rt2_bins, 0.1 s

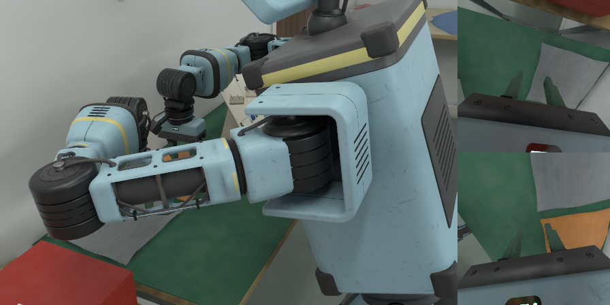R 441 -37 145, 0 -1 -100, 100 2 0, 44. L 445 150 144, 1 0 -100, 100 1 1, 43. Base. Camera -164 852 721, 42 -78 -46, -89 -46 -4

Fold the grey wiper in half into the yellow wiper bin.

0 131 128 126 128 128 128 152 131 128 126 128 128 128 155 128 128 128
